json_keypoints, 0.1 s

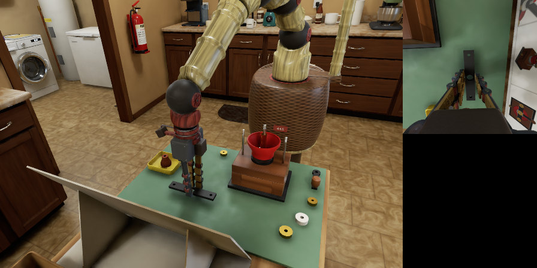R 765 -184 891, 0 0 -100, 100 -5 0, 25. Camera 1267 78 1399, -79 -35 -51, -38 93 -5
{"arm": {"points": [764.5, -184.0, 1010.6, 741.9, -182.6, 890.6, 787.3, -184.7, 890.6]}}

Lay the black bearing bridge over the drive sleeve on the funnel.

{"arm": {"points": [757.1, -174.6, 1063.5, 738.7, -173.5, 943.5, 775.6, -175.3, 943.6]}}
